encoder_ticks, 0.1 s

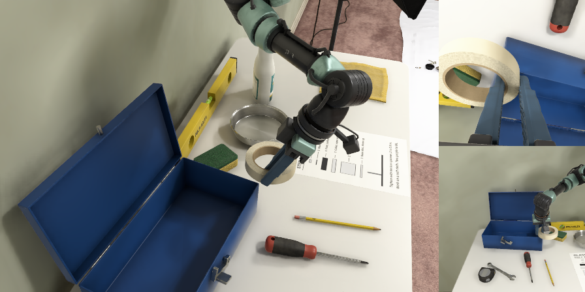R joints 40 67 -114 127 40 -105 135, 376 70 135, 31 -31 -90, 70 71 0, 17. Torso joints 637. Camera 748 497 711, -39 -64 -67, -85 52 0
2506,2814,754,3488,2499,855,3587,17,637

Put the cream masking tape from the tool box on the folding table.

2520,2802,681,3540,2466,846,3645,11,638
